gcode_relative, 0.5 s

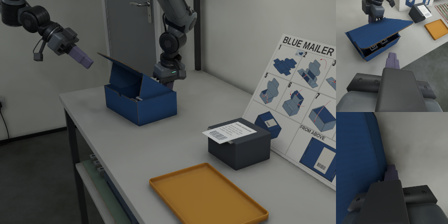R 441 54 38, -4 25 -97, 99 13 -1, 0. L 196 92 187, 57 -51 -65, -61 -79 9, 0. Base. Camera -127 -1113 511, 41 83 -38, 89 -46 -4

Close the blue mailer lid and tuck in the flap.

T2 G91 G1 X9.0 Y-31.8 Z15.3 A0.1 B9.2 C-19.8 S0.0
